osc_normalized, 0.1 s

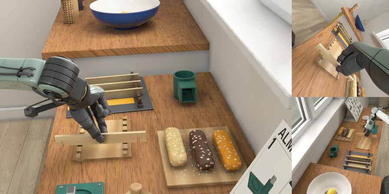R 489 -246 868, 33 -2 -94, 21 98 5, 3, tips 19 44 149, 31 67 150, 9 67 150, -14 50 69. Camera 384 -1215 1433, 21 88 -44, 97 -25 -4

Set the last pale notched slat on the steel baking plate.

[0.013, 0.053, 0.036, 0.000, 0.000, 0.000, 1.00, 0.000, 0.000, 0.000, 0.000, 0.000, 0.000, 0.000, 0.000, 0.000, 0.000, 0.000, 0.000]
